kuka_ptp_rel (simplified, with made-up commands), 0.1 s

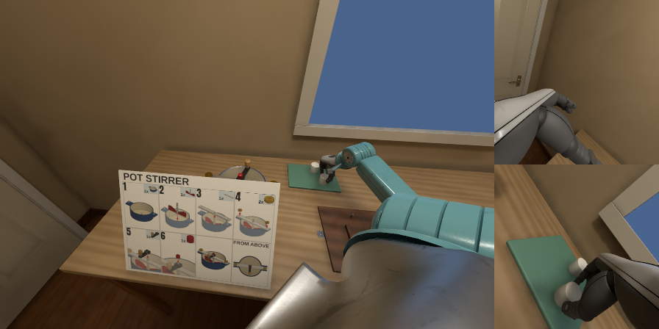R joints -22 44 45 99 40 -65 7, 306 -655 39, -5 -9 -99, 85 -53 0, 20, tips 15 22 124, 15 70 125, 6 43 70. L joints 80 37 -20 103 71 -83 80, 531 160 523, 18 -88 -45, -98 -18 -3, 96, tips 15 12 123, 21 -106 124, 4 -106 125. Torso joints 358. Base. Head -40 40. Camera 116 -54 554, 59 -49 -64, -64 -76 0

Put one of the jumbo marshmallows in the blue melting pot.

R: PTP_REL {A1 -0.26, A2 0.46, A3 0.89, A4 0.89, A5 0.46, A6 -1.22, A7 0.25}
R: GRIP(4.6)
